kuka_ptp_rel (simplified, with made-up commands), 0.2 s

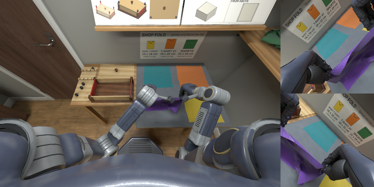R joints 44 0 -21 122 19 -90 -28, 397 -260 168, 0 0 -100, 98 19 0, 0, tips 15 40 124, 22 51 126, 4 46 125, -13 46 122, -28 49 109. L joints -56 16 8 103 -22 -87 29, 396 -67 163, 0 1 -100, -97 23 0, 0, tips 14 -41 125, 22 -52 126, 5 -51 125, -13 -47 122, -28 -49 109. Torso joints 660. Base. Head 0 60. Camera 99 -1 724, 50 0 -87, 0 -100 0

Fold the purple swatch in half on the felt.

R: PTP_REL {A1 -0.65, A2 0.65, A3 -0.42, A4 -2.96, A5 -0.34, A6 2.57, A7 0.22}
L: PTP_REL {A1 1.12, A2 0.28, A3 0.54, A4 -2.63, A5 0.63, A6 2.72, A7 -0.56}
